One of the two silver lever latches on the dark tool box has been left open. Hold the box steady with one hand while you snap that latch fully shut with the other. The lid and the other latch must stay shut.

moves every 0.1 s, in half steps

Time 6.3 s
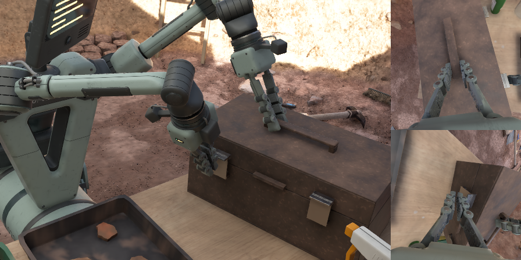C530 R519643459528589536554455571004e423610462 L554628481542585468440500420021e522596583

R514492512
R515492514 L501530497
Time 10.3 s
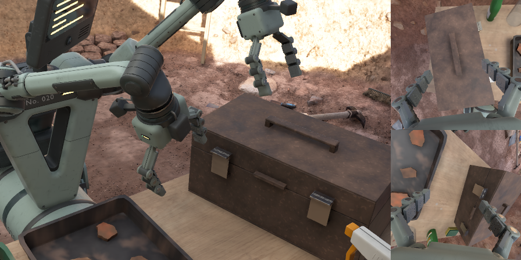C530 R505633441527590535555456571116e420609459 L554609482540587470440500420116e516590577

hold
hold
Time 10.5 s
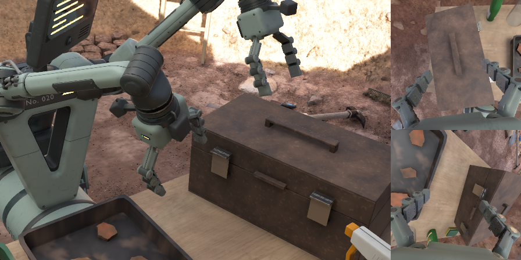C530 R505633441527590535555456571116e420609459 L554609482540587470440500420116e516590577

done
